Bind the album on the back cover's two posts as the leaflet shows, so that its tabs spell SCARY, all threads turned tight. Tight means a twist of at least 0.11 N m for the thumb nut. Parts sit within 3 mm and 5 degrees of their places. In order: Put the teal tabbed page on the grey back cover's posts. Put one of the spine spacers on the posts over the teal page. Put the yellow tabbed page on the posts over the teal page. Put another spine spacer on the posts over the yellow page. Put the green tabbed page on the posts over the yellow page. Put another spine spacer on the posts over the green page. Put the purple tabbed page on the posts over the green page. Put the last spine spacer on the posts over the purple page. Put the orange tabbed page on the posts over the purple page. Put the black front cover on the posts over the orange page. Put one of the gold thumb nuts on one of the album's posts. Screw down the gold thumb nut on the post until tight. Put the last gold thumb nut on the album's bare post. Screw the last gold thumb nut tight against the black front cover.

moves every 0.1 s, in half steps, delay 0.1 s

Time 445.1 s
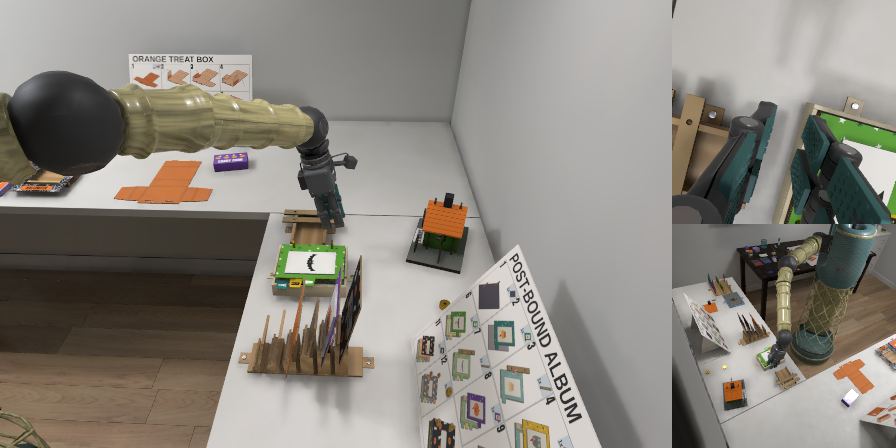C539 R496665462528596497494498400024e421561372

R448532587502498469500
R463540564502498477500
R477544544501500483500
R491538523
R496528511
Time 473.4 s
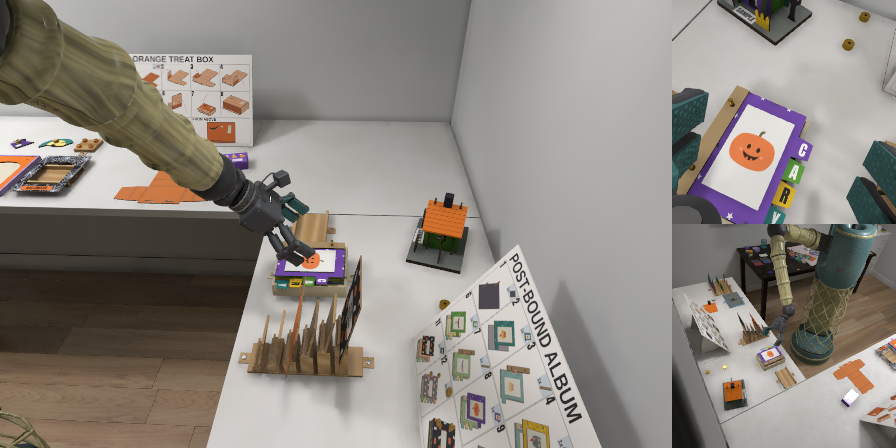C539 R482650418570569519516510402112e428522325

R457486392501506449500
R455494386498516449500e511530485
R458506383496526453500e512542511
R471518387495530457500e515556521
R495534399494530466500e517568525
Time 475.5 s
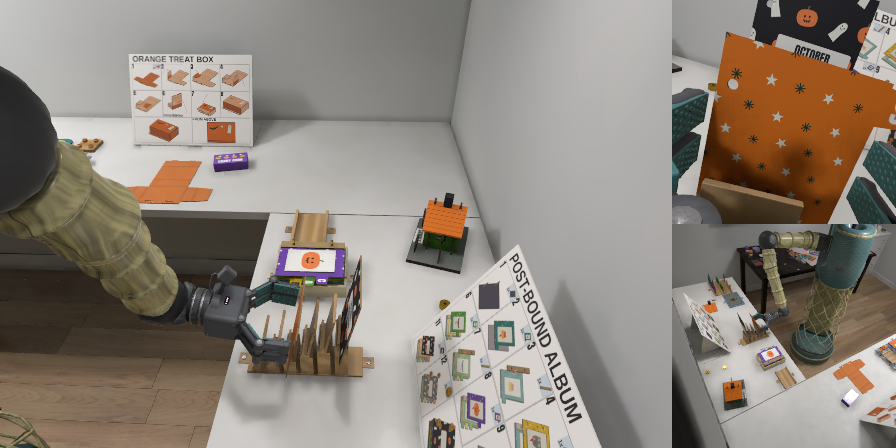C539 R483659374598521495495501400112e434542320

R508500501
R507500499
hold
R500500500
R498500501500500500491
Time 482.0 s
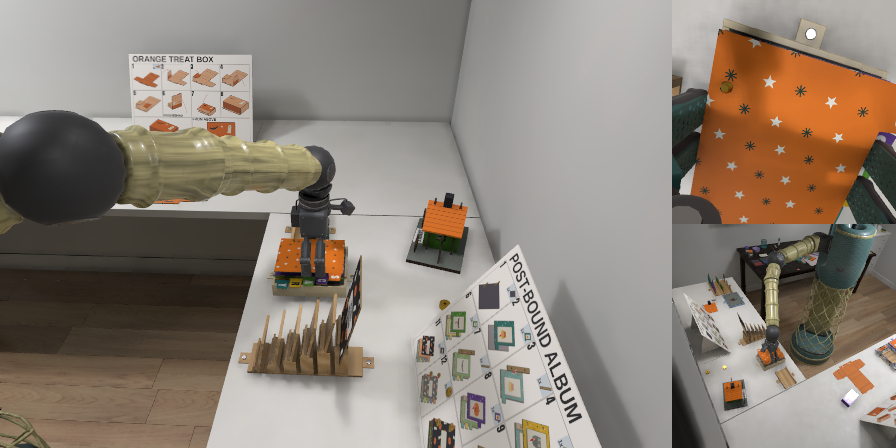C539 R489676434499600498494498400109e432564344

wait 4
R500500500
hold
hold
R499502498
hold
hold
R500502500
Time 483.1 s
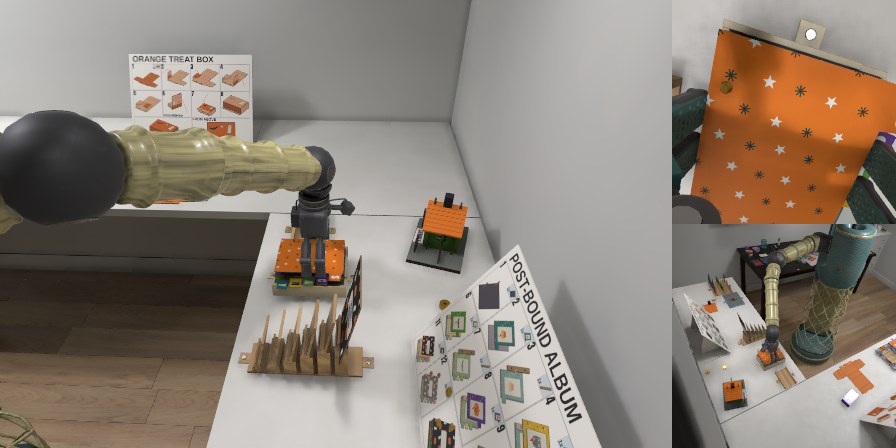C539 R489676434499600498494498400109e432564344

hold
hold
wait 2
R500498500500500500510
hold
hold
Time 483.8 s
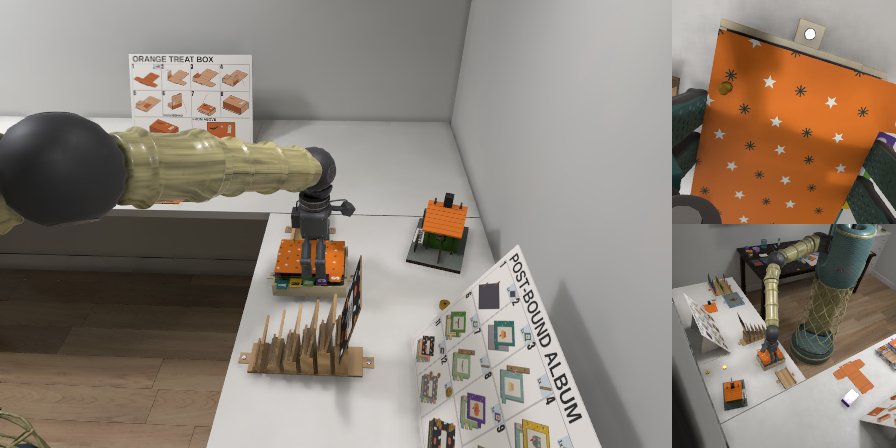C539 R489676434499600498494498400111e432564345

hold
hold
hold
R500464503500502500460
R506432500503502497460
R539422487511498488460
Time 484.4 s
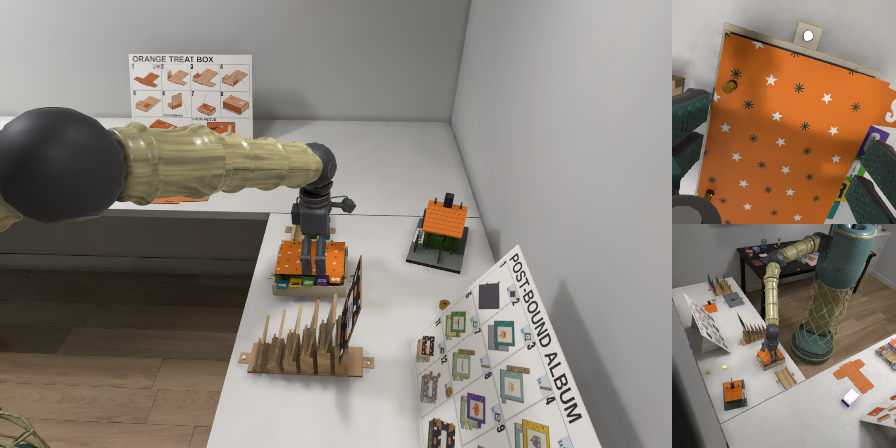C539 R490669434499600499494499400092e433560342

R573438469519494479460
R601454455525490473460
R610470450528488471461
R613474450528490468500
R609470451528490465500
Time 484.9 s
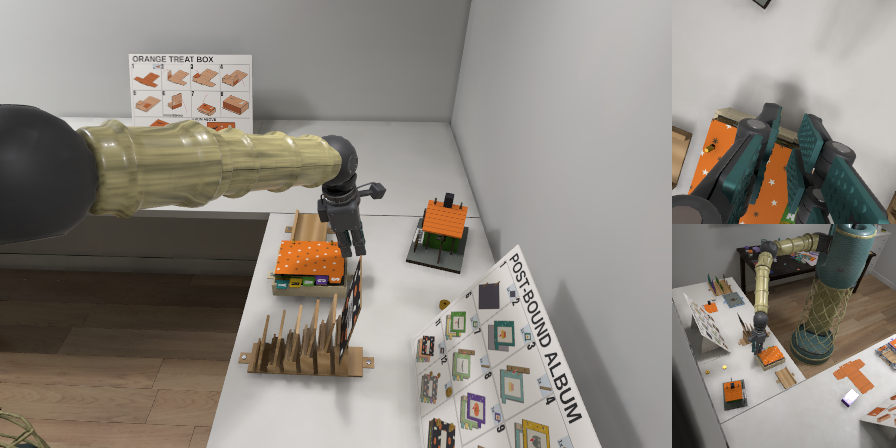C539 R516658423522595521504520402018e436555323

R607464450530492461500
R605458447531496460500
R598450442533500456500
R588442440533502453500
R559448436530496458500
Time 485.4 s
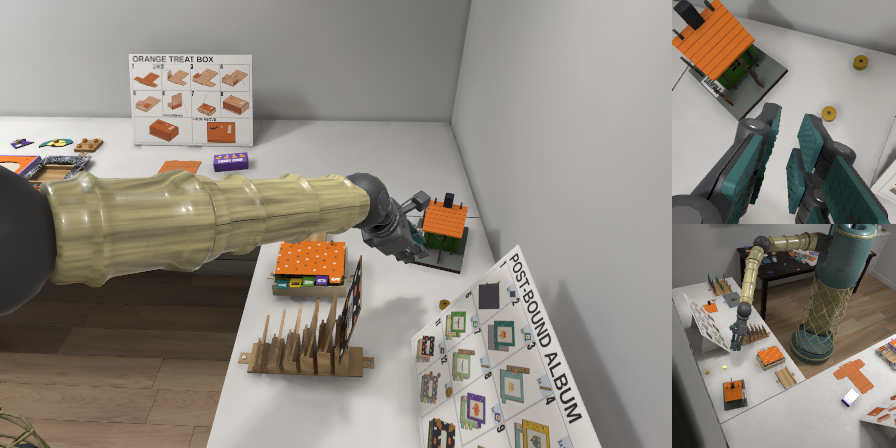C539 R543646407554571545518542411018e436553303

R532458436527486467500e493518403
R518470426524478469500e490546387
R508480411521468469500
R489492401518458469500
R471500399516452470500e484488435
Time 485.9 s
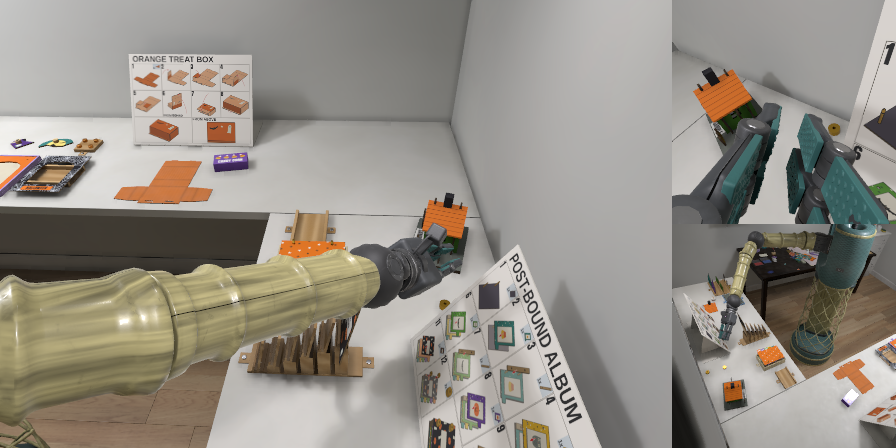C539 R547638386558543570551548428018e432557278

R452512399516452473500
R439522405516454473500
R427536407519460473500
R421542412520464475500
R418548417520468475500
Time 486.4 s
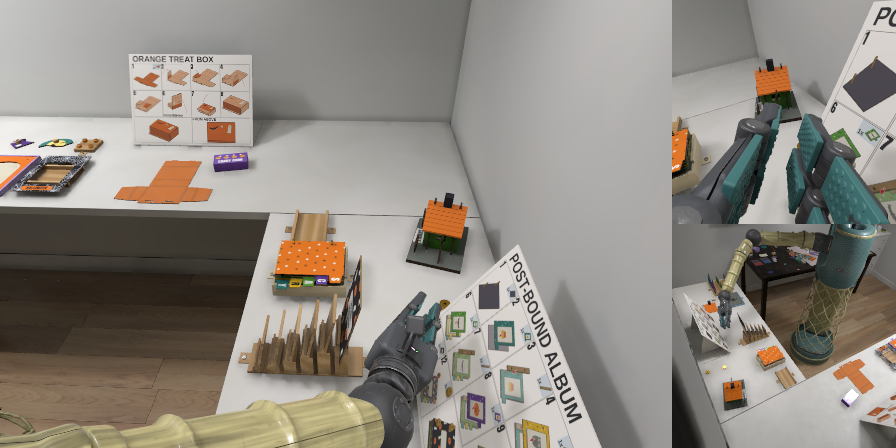C539 R531645360534518592584539461018e426564259

R416552424522472476500
R413556430521474479500
R413560435521474479500
R416562451520476480500
R429566479518482484500
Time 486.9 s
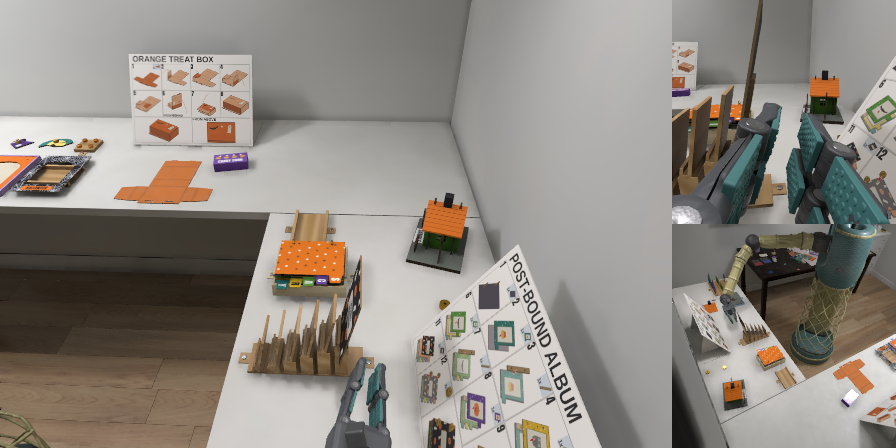C539 R509661342514496599596525488018e423577253

R448560510512488490500
R469546540506494495500
R483526551
R490512546
R494504529500500500500
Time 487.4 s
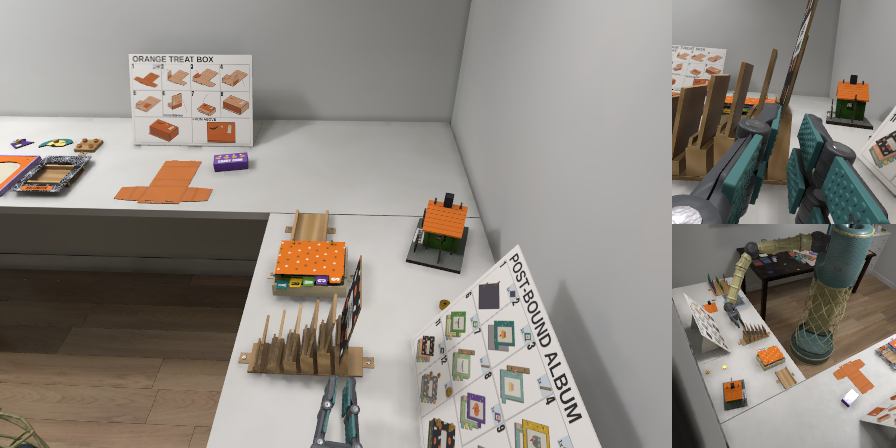C539 R502672349508489599598521494018e425585260

hold
R495498507
hold
hold
R499500514
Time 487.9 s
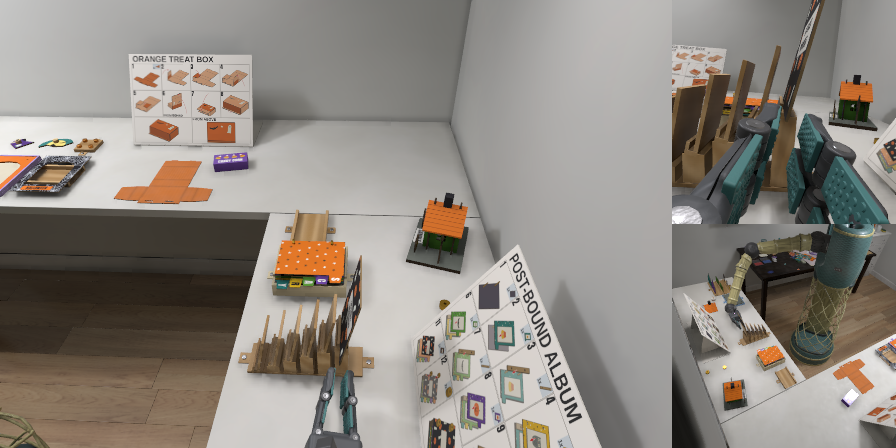C539 R502672351508489599598521494018e426585261

R501498528
R502498536
R502498533
R502500527
R501500520
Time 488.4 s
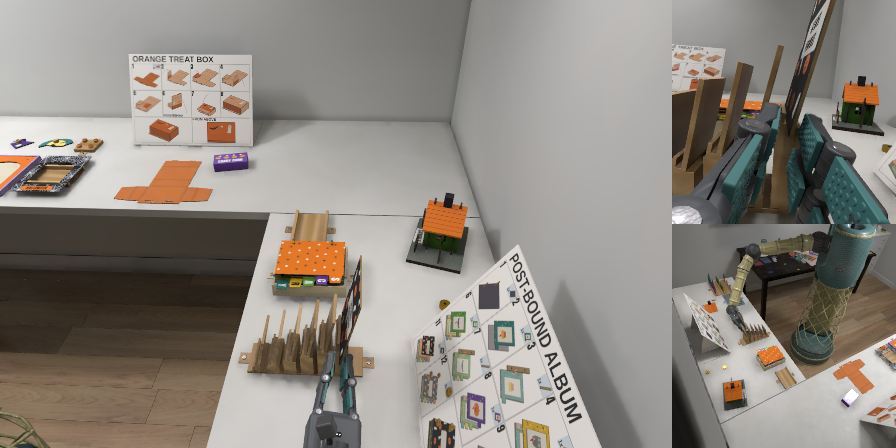C539 R502670360508489599598521495018e427586266

R502502509
R503502500500500500500
hold
R500498500500500500482
hold
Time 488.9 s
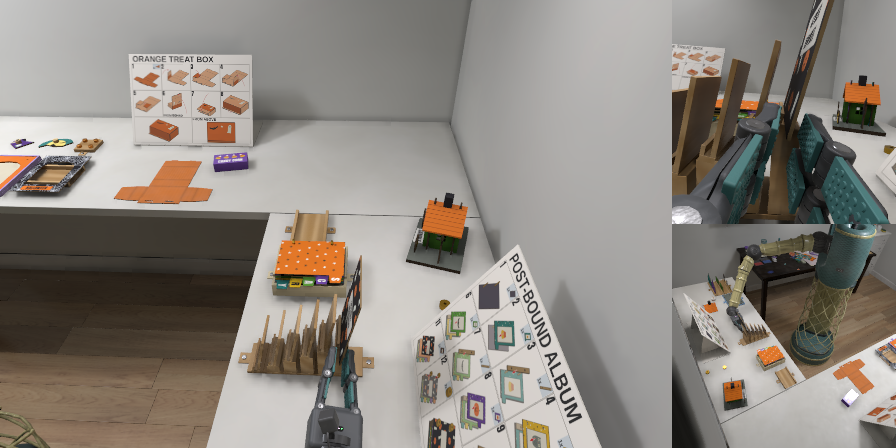C539 R503671360508489599598521495017e427586267

hold
hold
hold
hold
hold
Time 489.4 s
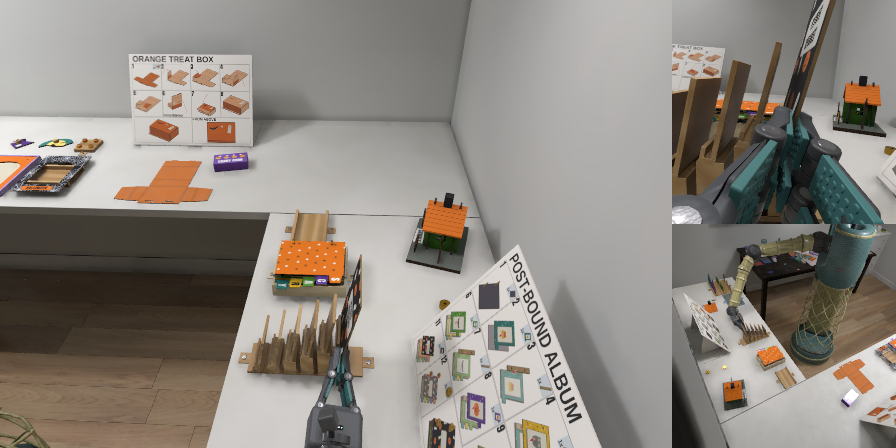C539 R502671361508489599598521495001e427586267

hold
hold
hold
hold
R504464502
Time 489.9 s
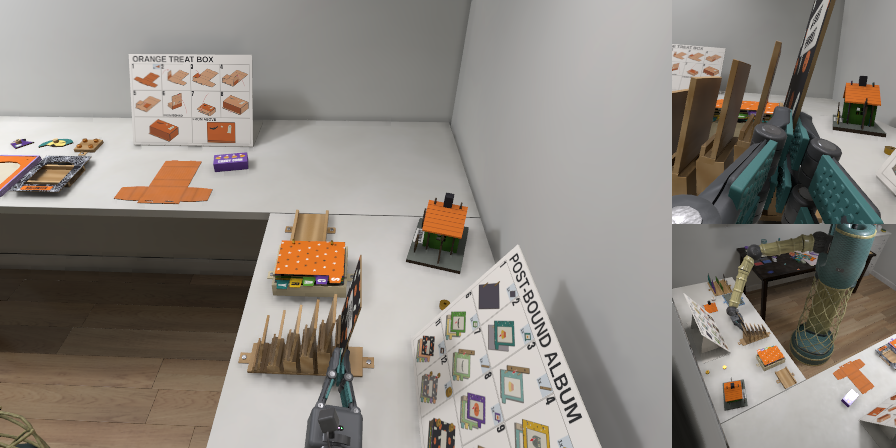C539 R502671361508489599598521495001e427587267

R511428504500500500500
R518396506
R518384511
R517380523501500502500
R511388538501500507500
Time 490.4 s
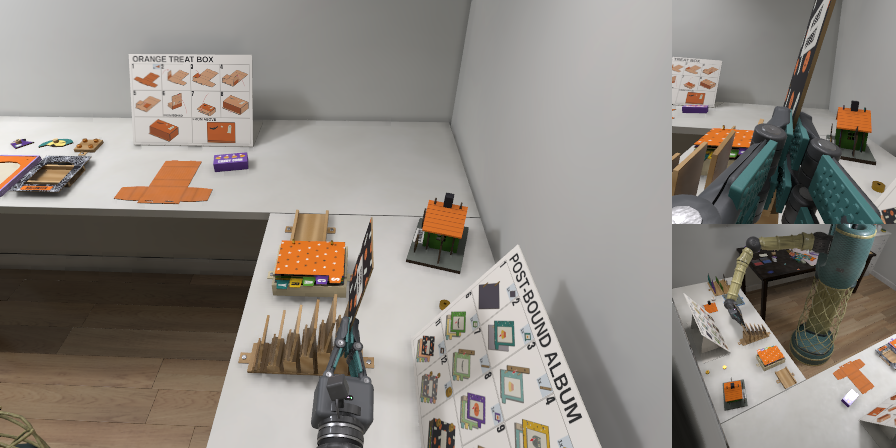C539 R507646362508490599597522494001e425572258

R486408570504502523500
R454428606508506540500
R423478616506506556500
R410502607503506561500
R405518601498504565500
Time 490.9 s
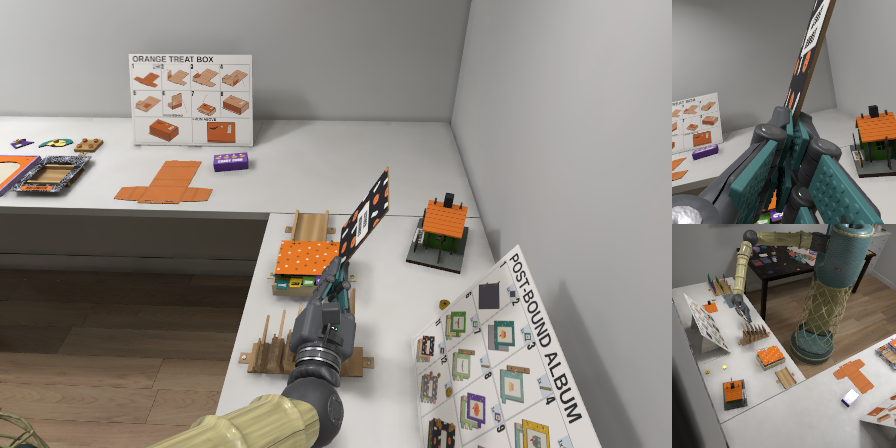C539 R496634383516491598581558492001e425564255

R406530597496502569500
R411540596495502571500e513506531
R417548593492502570500e514510535
R423552588489502570500e519506547
R432554580491502566500e523502560
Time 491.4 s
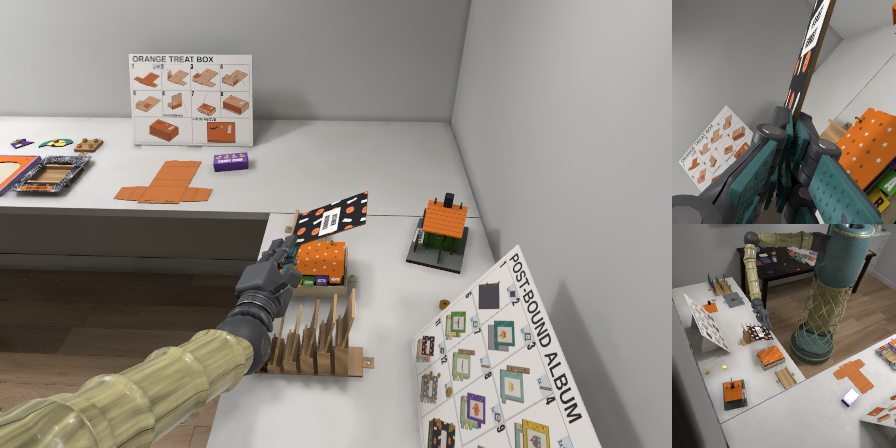C539 R473644409519508598529595486001e429565265

R447562570492500555500e522508568
R465570554494500539500e520518570
R488568532497500521500e514526556
R499560517e508534540
R496542511500500500500e505528527
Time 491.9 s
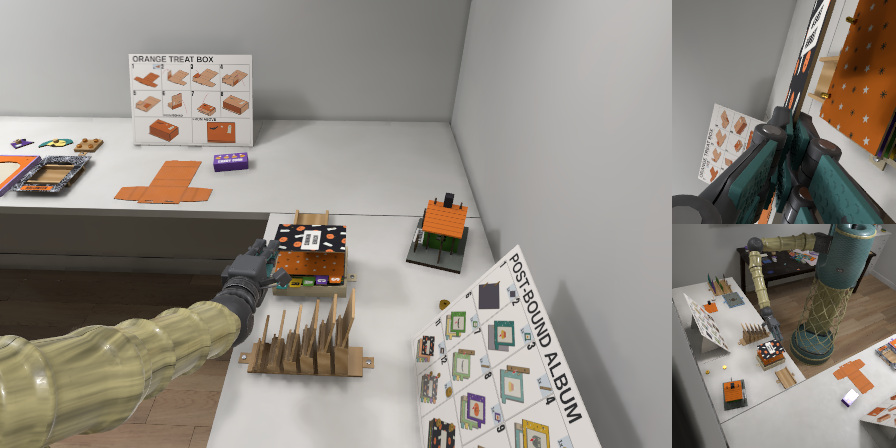C539 R466661422515517597499598483001e433570281

R494528508e504514520
Re501508504
R500500503
hold
hold
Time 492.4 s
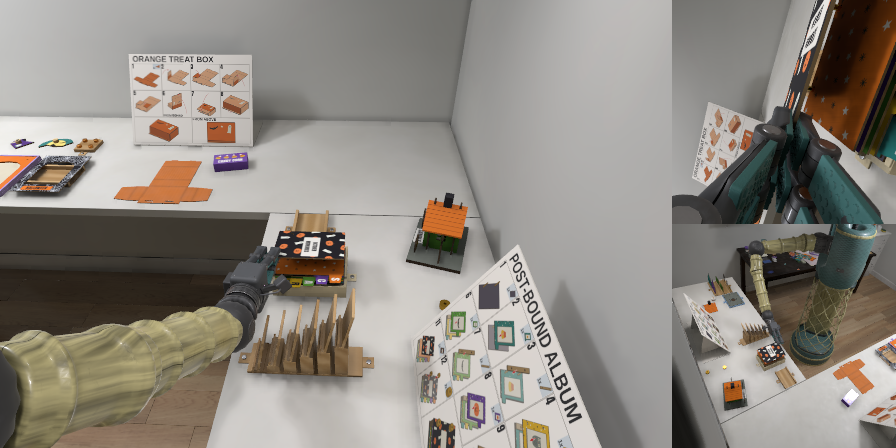C539 R465665424515517597499598482001e434572283

hold
hold
R495496504
hold
R498498501
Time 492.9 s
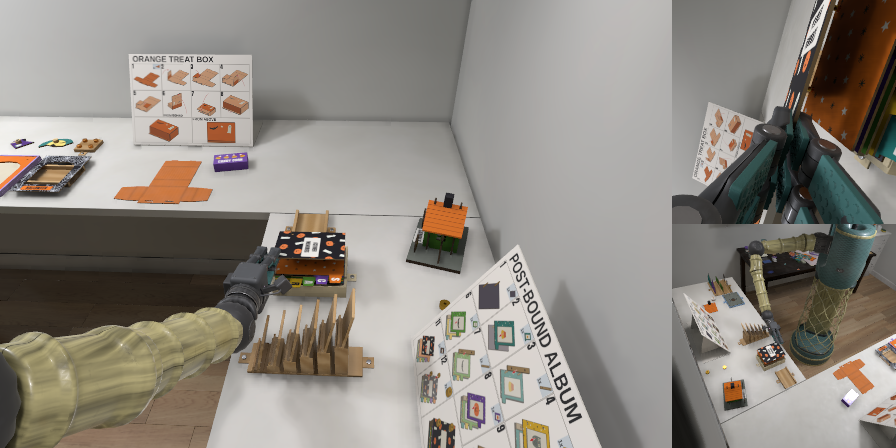C539 R465665424515517597499598482001e434572283

hold
hold
R498500501
R498506501
R498510501
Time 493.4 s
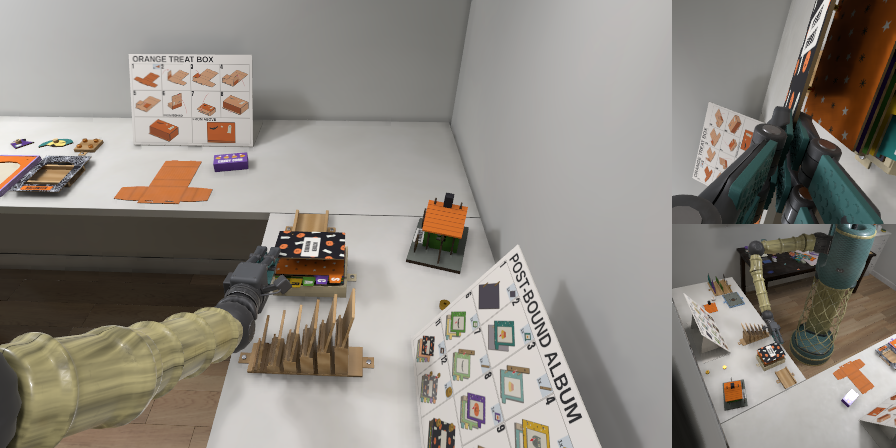C539 R465665424515517597499598482001e434573284

R500510500
R500508500
R497508500
R497508500
R498508501
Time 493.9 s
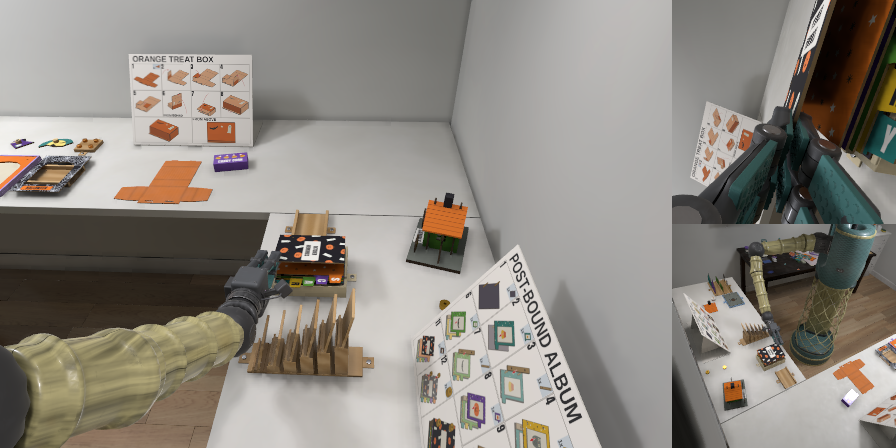C539 R465668424515517597499598483001e434574285

R498508501
R498510501
R498498501500500500500
R498496501
hold
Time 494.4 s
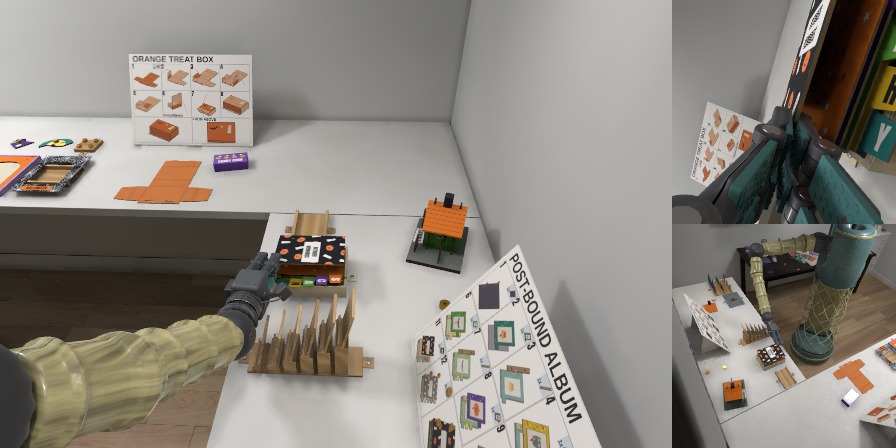C539 R465669424515517597500599483001e434575285

hold
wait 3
R500500500497500500500
hold
hold
R497504500
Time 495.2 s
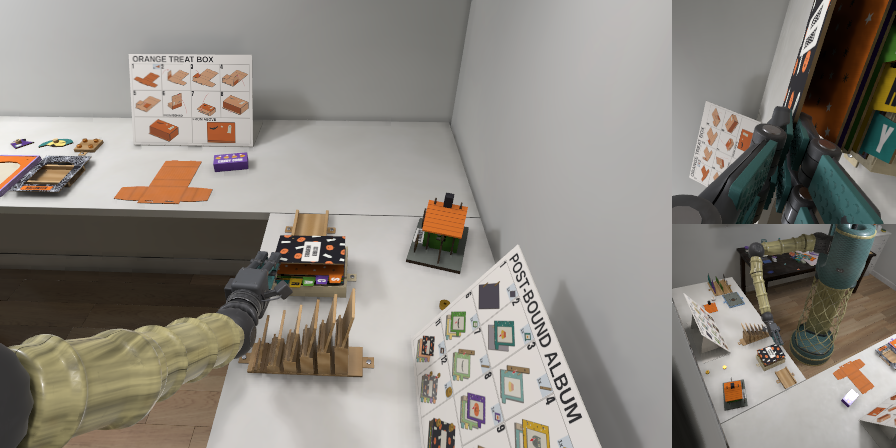C539 R465669424515517597500598483001e434574285

R497508500
R500512500
R498498501500500500500
R498496501496500501500
hold
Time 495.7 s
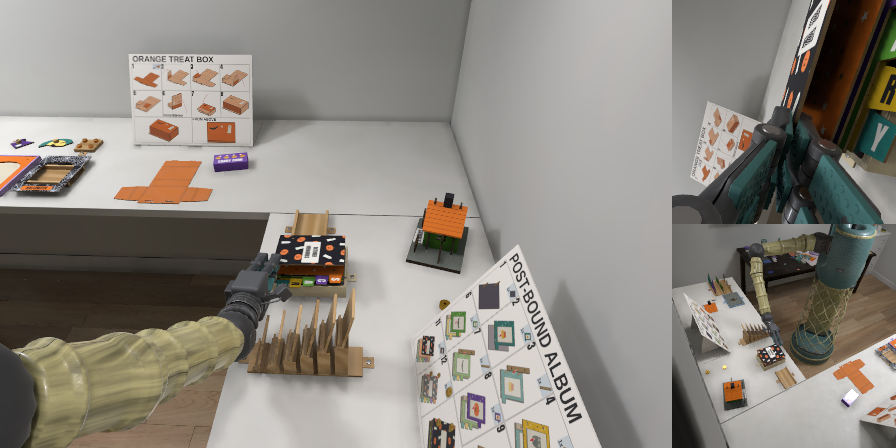C539 R465669424516516597500599484002e434575285

hold
hold
hold
R500500500497500503500
R499500498496500501500
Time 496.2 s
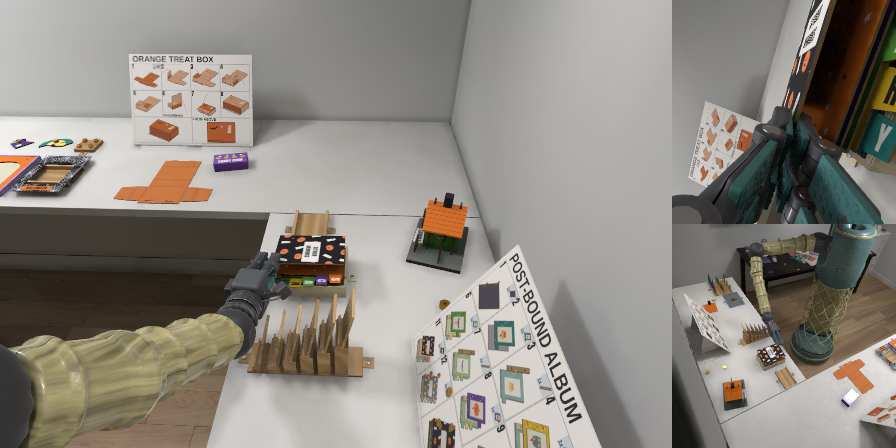C539 R465669424515517597500598483002e434575285

R500498497494500500500
R500498497496500501500
R501500502
R500500506
R498498507498500501500
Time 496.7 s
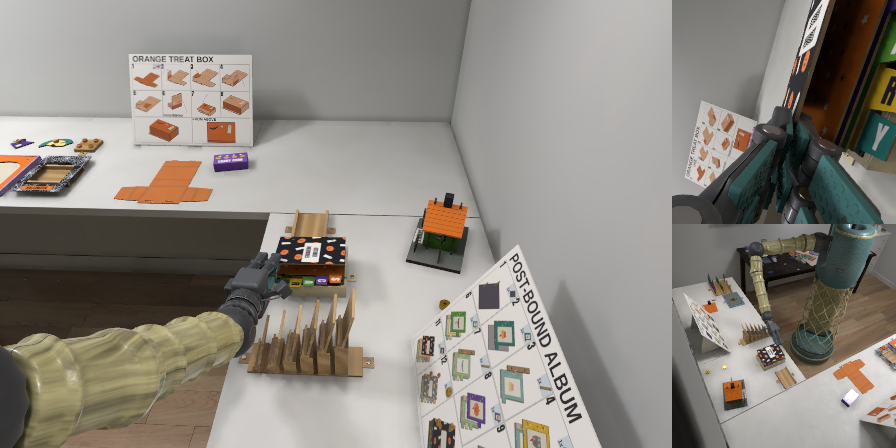C539 R465669423516519597500598480001e434574284

R495498507
R494500502
R494500500
R500500500
R503498500
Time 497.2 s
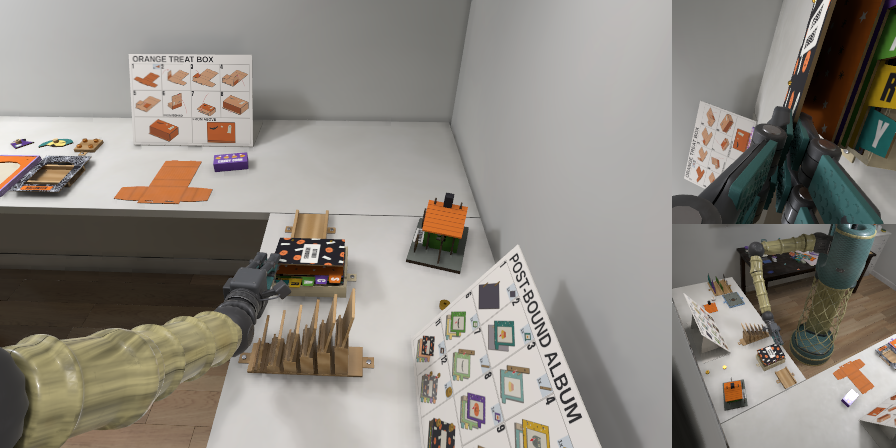C539 R464669423516520597499598480001e434573284

R501498502
R498498504
hold
hold
hold
R497500503
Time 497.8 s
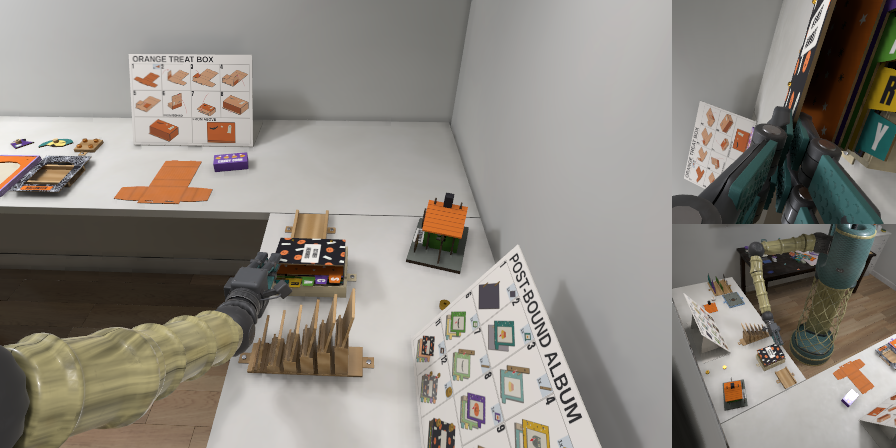C539 R465669424516520597499598480001e434573284

R497502503
R497504503503498500500
R497506503504498499500
R498508504
R498508504
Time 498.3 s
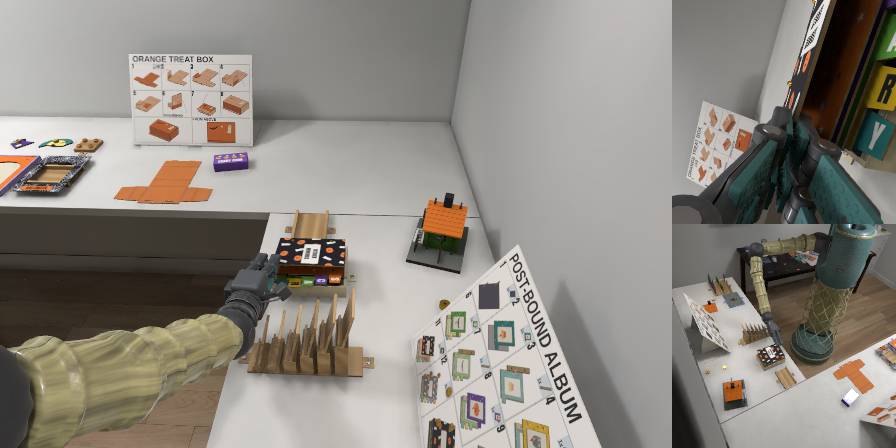C539 R464670423516518597500598482001e434575285

R498506504
R498498501500500500500
hold
R500496503
hold
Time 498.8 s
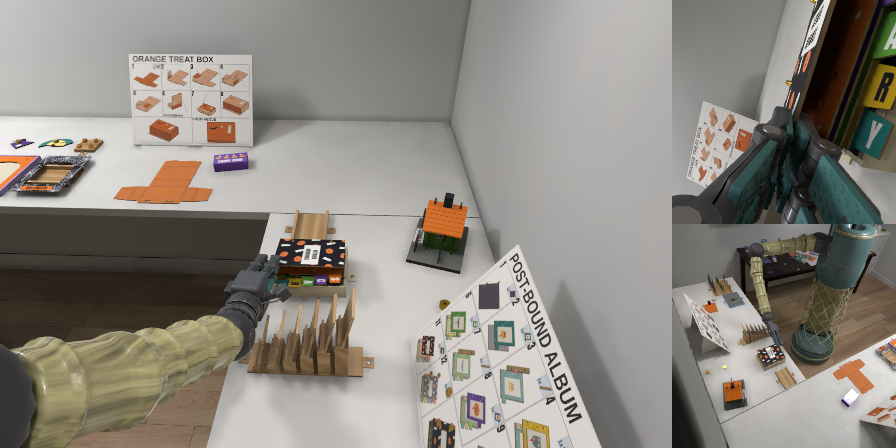C539 R464670424516518597500598482001e434575285

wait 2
R498502504
hold
R500504506503498500500
R500504506
R497504505
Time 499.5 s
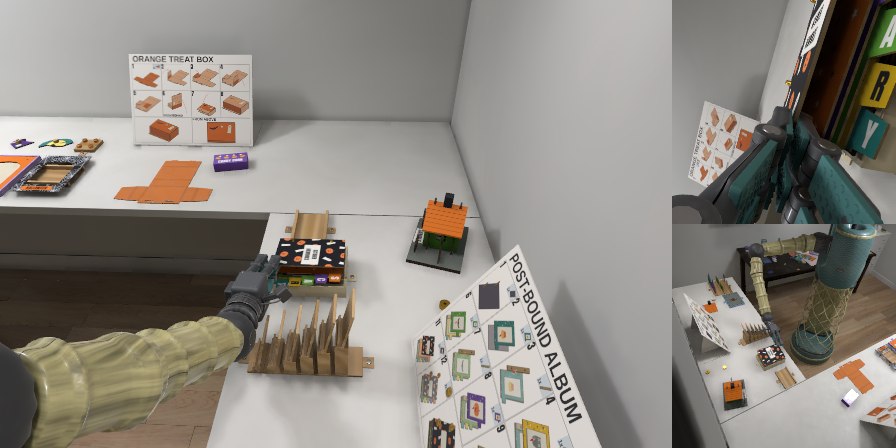C539 R464671424515516597500599484001e434576286

R496502501
R497502500
hold
R501500502
R501500504
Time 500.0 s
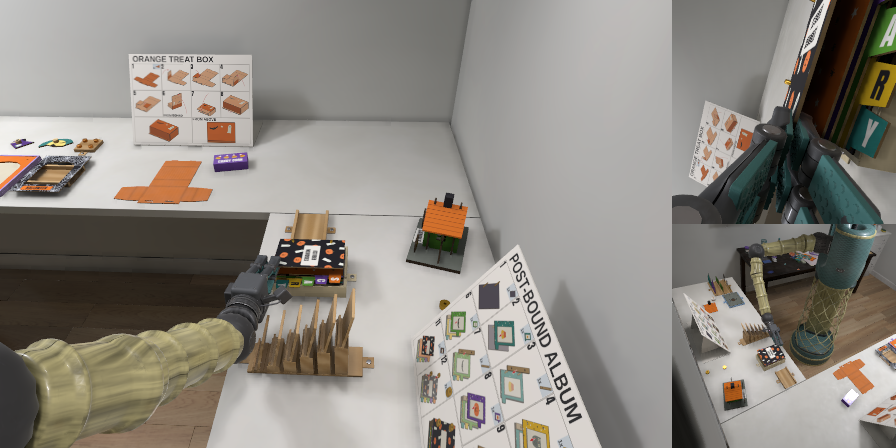C539 R464671423515516597500599483001e434576286

hold
R497500503
hold
hold
R500500503500498500510
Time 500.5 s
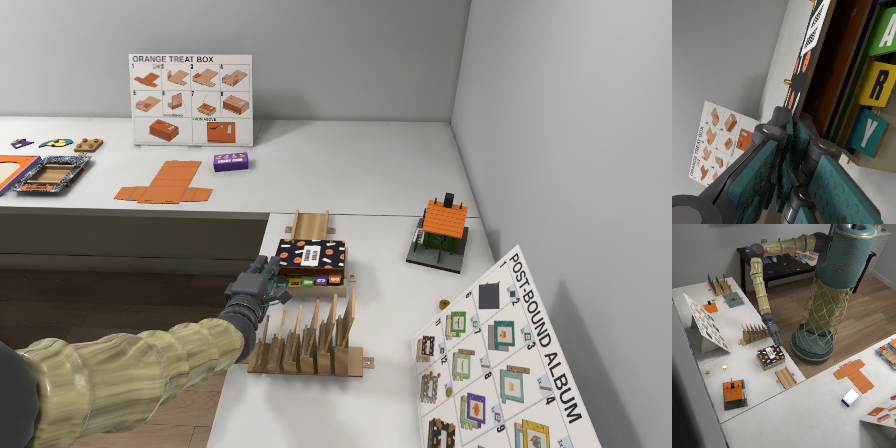C539 R464671423515516597500599483001e434576286

R500500503500498500506
hold
hold
R497500500
R494498490
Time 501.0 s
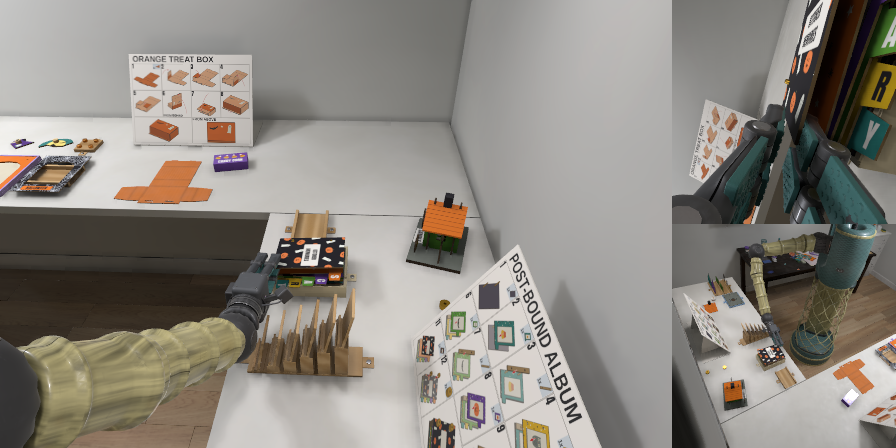C539 R464671424515516598500599484012e434576286

R492496478
R488496474
R485496476
R479496481
R475496487
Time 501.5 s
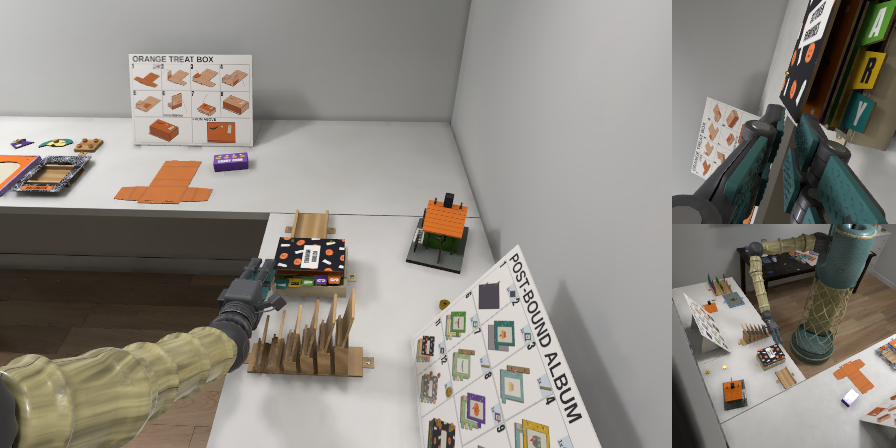C539 R461670418515517598500599483012e433575280

R474494491
R474492494
R473490497500500500500
R480490499
R487494500
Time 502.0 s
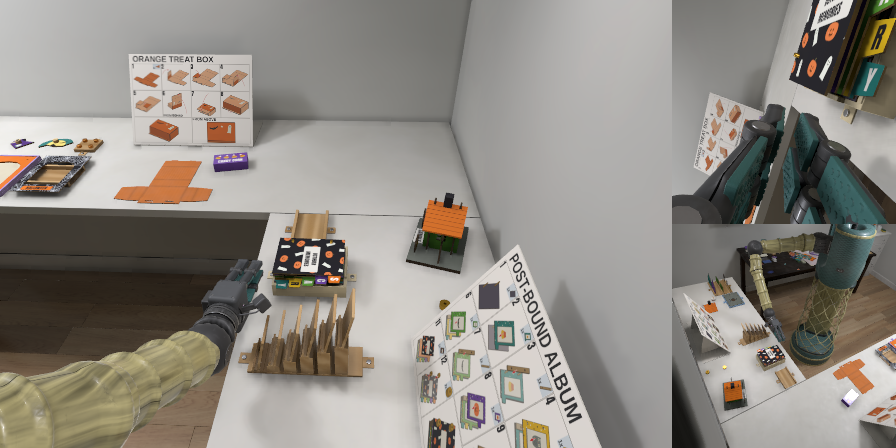C539 R454668416515517597500599483012e432574275

hold
hold
hold
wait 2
R500500497
hold
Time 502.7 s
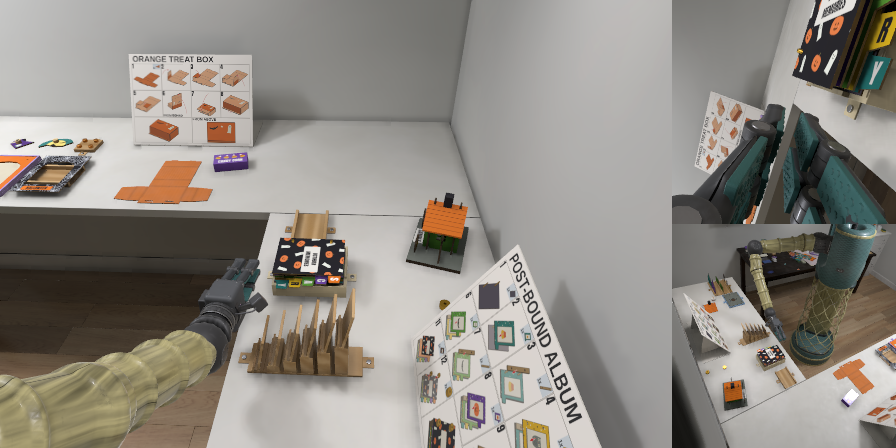C539 R454668416515517598500599483012e432574275

hold
hold
R482470500
R467440499500500500525
R465426496
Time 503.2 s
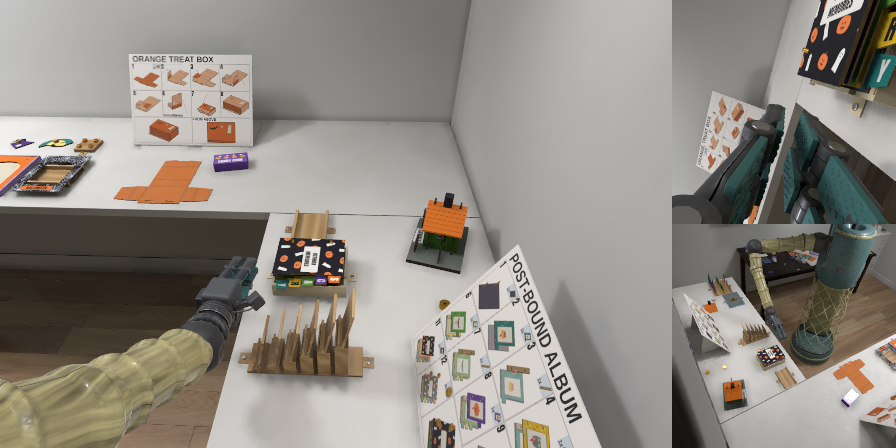C539 R451663416515517597500599483012e431572271

R473432497
R483450499
R490470501
R494486500
R497494500
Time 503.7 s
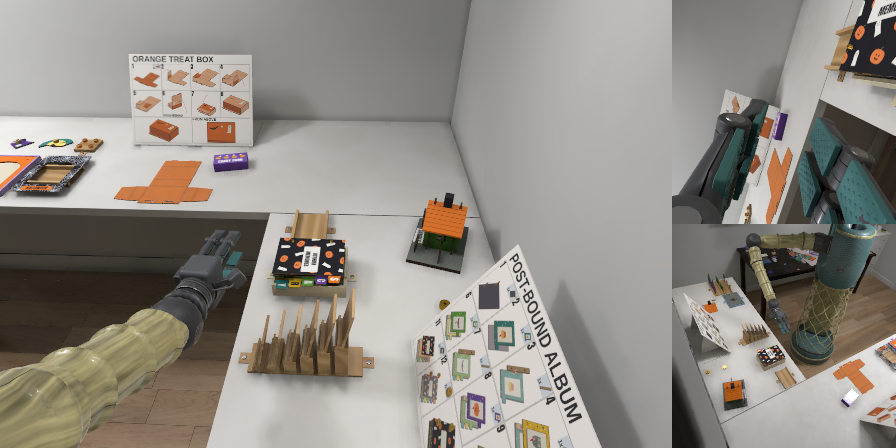C539 R447651415515517597500599483037e428567264

hold
hold
hold
B506500501
B516500502
B528500504
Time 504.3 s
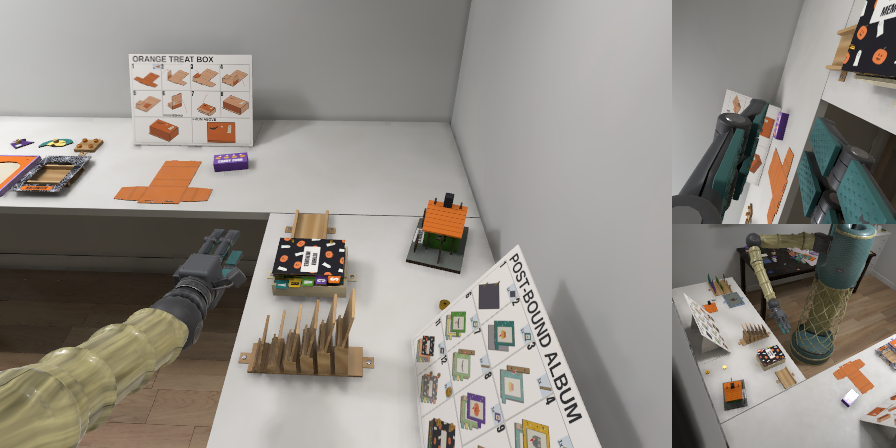C539 R447650416515516598500599484037e431567267

B538500506
B547500507
B554500508
B559501509
B562501510
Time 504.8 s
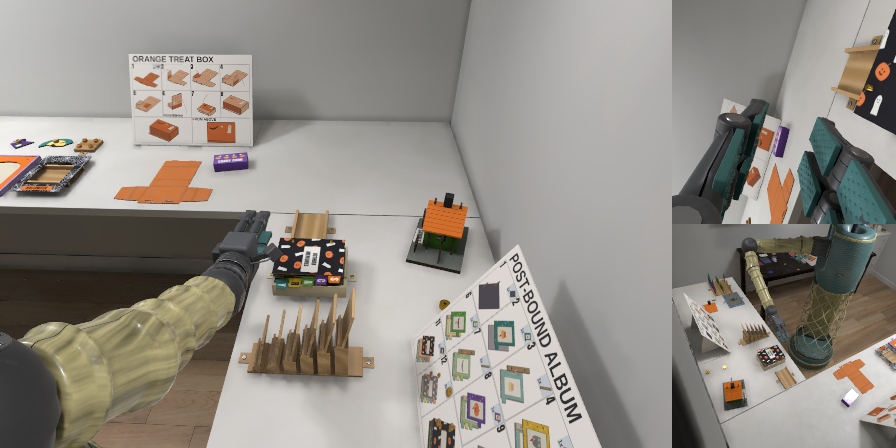C539 R464651435512516598500599483037e453567288

B563500508
B562500507
R497498497 B558501509
B551501509
B543500506
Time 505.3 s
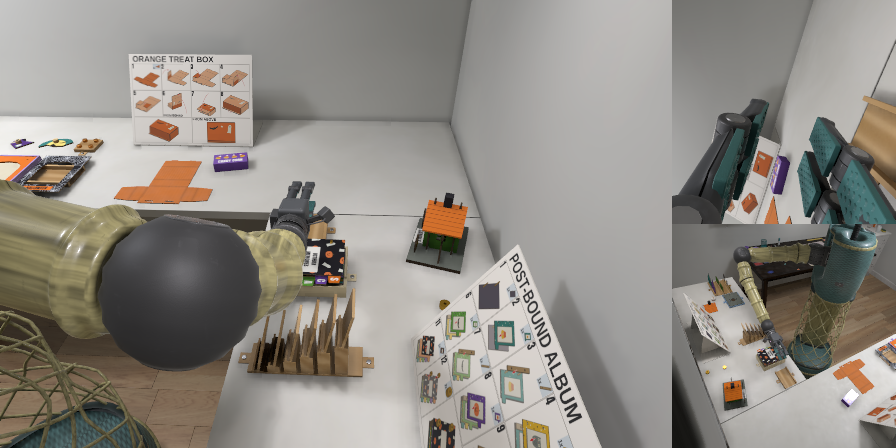C539 R486651463509517598501599483037e479567314

B533500503
B522500503
B511500503
hold
hold
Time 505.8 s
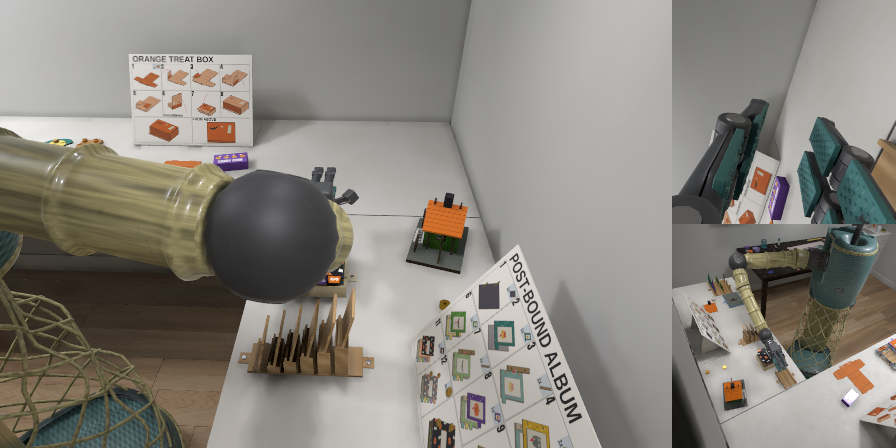C539 R495651474507517598501599483037e487567323

hold
hold
hold
hold
hold
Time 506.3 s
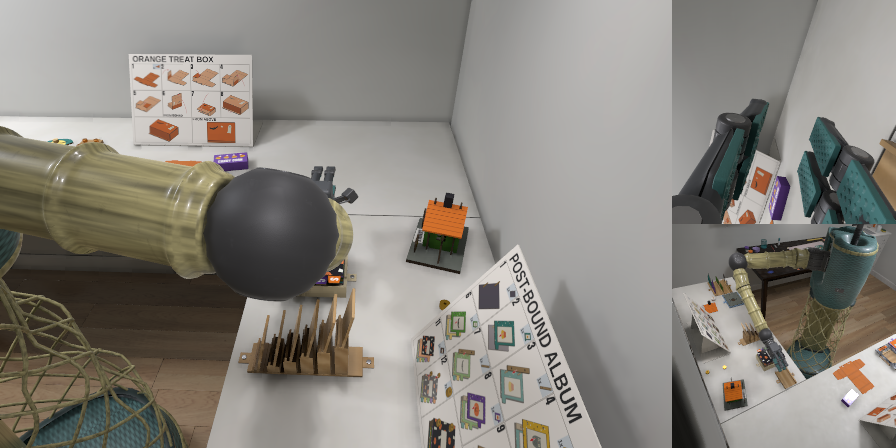C539 R495651474507517598501599483037e487567323

R526496481487502500500
R560494459471506504500
R584488441460510506500
R595488429451512508500
R595488421448514510500
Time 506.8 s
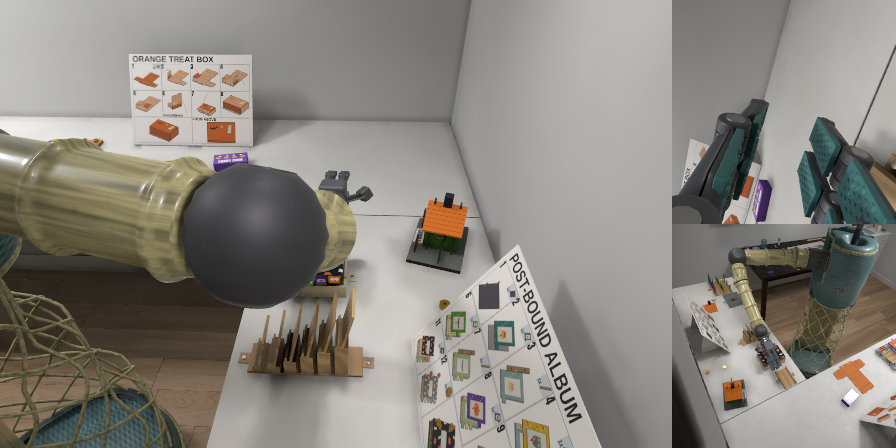C539 R508650464512538592496593462037e483559312

R591490416446518514500e480464459
R579496408446522520500e485462473
R569500406447526524500e490454488
R563508408447526524500e499448514
R566518411446526523500
